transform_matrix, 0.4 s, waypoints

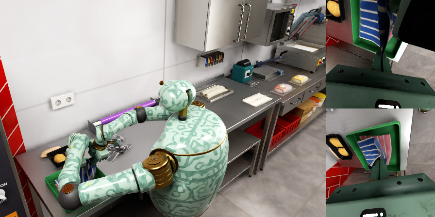R 451 85 194, 36 4 -93, -86 40 -31, 1. L 499 178 195, 31 -5 -95, -86 40 -30, 3. Base. Camera -267 946 1105, 33 -81 -48, -92 -39 3
right matrix: -0.360 -0.862 0.356 0.451 -0.915 0.400 0.043 0.085 -0.179 -0.310 -0.934 0.194; gripper: 0.001
left matrix: -0.396 -0.864 0.311 0.499 -0.914 0.402 -0.047 0.178 -0.085 -0.302 -0.949 0.195; gripper: 0.003
base: 0.000 0.000 0.000

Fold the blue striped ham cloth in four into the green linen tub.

right matrix: -0.361 -0.862 0.355 0.449 -0.915 0.401 0.043 0.086 -0.179 -0.309 -0.934 0.192; gripper: 0.000
left matrix: -0.397 -0.864 0.310 0.497 -0.914 0.403 -0.046 0.180 -0.085 -0.302 -0.950 0.194; gripper: 0.005
